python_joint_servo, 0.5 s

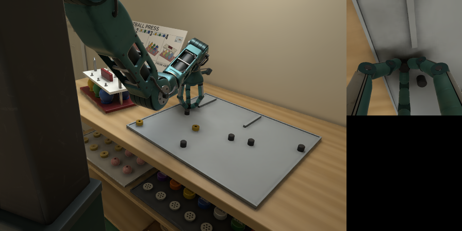R joints 13 30 81 24 -78 144, 591 -72 26, 0 0 -100, -90 -43 0, 13, tips 0 -15 152, 13 8 152, -12 7 152. Torso joints 701. Base. Camera -317 -308 468, 84 28 -47, 33 -94 3
arm.servo_j([0.224, 0.522, 1.411, 0.417, -1.366, 2.510])
arm.gripper.move(0.013)
arm.move_thumb(0.000, -0.015, 0.152)
arm.move_index(0.013, 0.008, 0.152)
arm.move_middle(-0.012, 0.007, 0.152)
torso.move(0.701)
base.move(0.000, 0.000, 0.000)

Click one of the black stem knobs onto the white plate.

arm.servo_j([0.223, 0.534, 1.456, 0.412, -1.418, 2.535])
arm.gripper.move(0.018)
arm.move_thumb(0.000, 0.010, 0.136)
arm.move_index(-0.018, -0.010, 0.127)
arm.move_middle(0.019, -0.011, 0.126)
